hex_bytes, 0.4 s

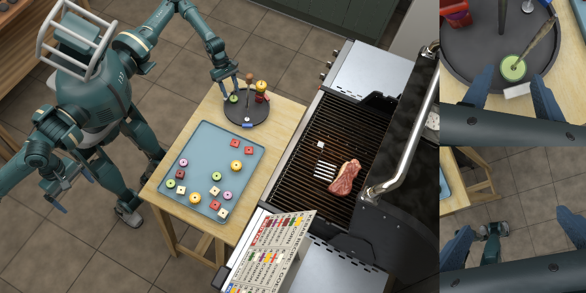R -446 1168 484, 24 96 -17, -56 -1 -83, 110. L 45 1401 1051, 31 82 -48, -84 0 -55, 49. Base. Camera 1453, 0 87 49, 100 0 0

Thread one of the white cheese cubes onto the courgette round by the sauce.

80080080080080080000092CA0E5BC8117EE7E48E7800800800
